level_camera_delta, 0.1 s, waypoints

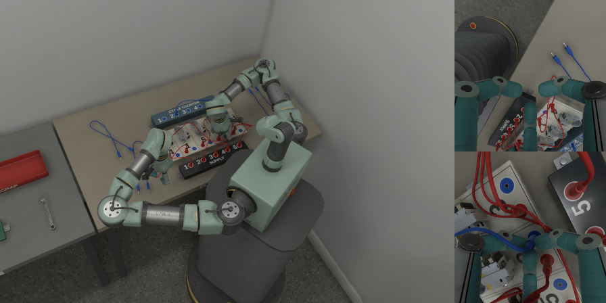R 162 1491 1151, 28 95 16, -46 28 -84, 7, tips 0 -13 131, 13 7 133, -6 3 128. L -108 1354 812, 0 100 1, -100 0 0, 24, tips 0 20 133, 17 -10 132, -17 -10 133. Base. Camera 1540, 9 81 57, 99 -11 0

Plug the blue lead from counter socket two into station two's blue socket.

R500502499485500527493t500503498i491495493m502499499 L500500500499500500501t500500500i500500501m500500500 B500500500
